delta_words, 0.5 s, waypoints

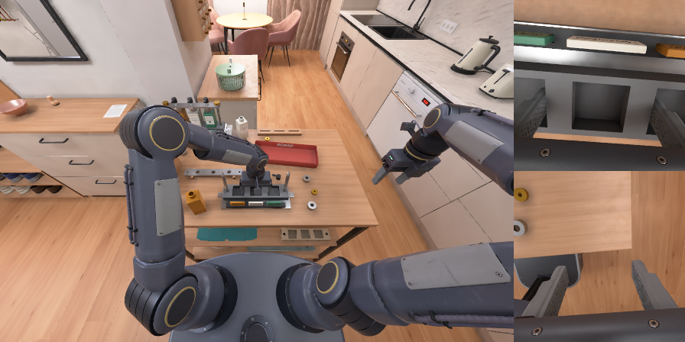R 418 452 307, 0 100 0, 100 0 0, 66. L -5 650 382, 0 100 0, -100 0 0, 99. Base. Head 0 53. Camera 683, 0 80 61, 100 0 0

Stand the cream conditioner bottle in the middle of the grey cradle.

R left 5 down 1 away 5 tipleft 1 L up 5 tipaway 0 open 11 E501500
